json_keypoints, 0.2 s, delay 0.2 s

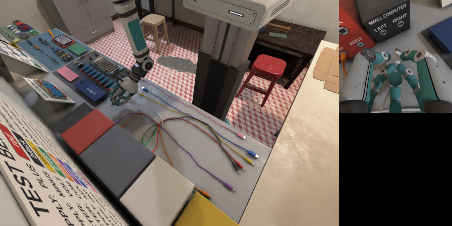R 550 -196 44, 78 -9 -62, -62 -28 -74, 24, tips 0 -29 146, 28 -9 147, 6 8 147, 12 -17 93, -7 -3 146. Base. Camera 717 393 669, -40 -44 -80, -72 70 -3
{"arm": {"points": [456.0, -185.2, 118.6, 563.3, -189.7, 60.6, 536.2, -202.1, 28.2], "thumb": [0.0, -28.7, 146.3], "index": [27.7, -8.9, 147.0], "middle": [6.0, 8.1, 146.9], "ring": [12.4, -17.3, 93.0], "little": [-6.6, -3.1, 145.7]}, "base": [0.0, 0.0, 0.000]}

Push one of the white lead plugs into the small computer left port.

{"arm": {"points": [496.2, -214.6, 119.6, 600.2, -187.8, 61.9, 578.5, -206.3, 30.1], "thumb": [0.0, -28.8, 146.3], "index": [28.1, -9.0, 147.4], "middle": [4.0, 5.8, 145.7], "ring": [12.3, -17.3, 93.2], "little": [-4.5, -1.6, 143.7]}, "base": [0.1, 0.0, 0.000]}
